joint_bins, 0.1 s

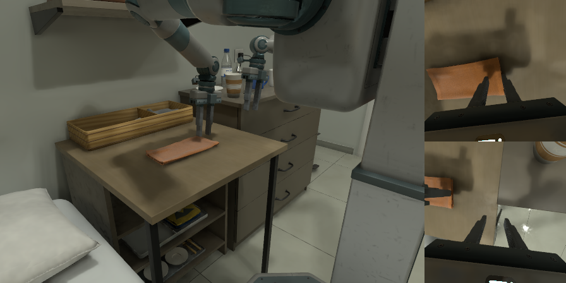R joints 65 66 -76 119 -97 80 -126, 494 -332 872, -1 17 -99, -4 -99 -17, 51. L joints 95 -9 -126 81 102 -62 82, 552 -99 803, -1 12 -99, -4 -99 -12, 37. Torso joints 716. Base. Camera -176 597 1160, 65 -67 -37, -72 -70 -1

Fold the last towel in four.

130 128 126 128 129 127 127 102 127 129 130 128 126 126 128 74 128 128 128 128
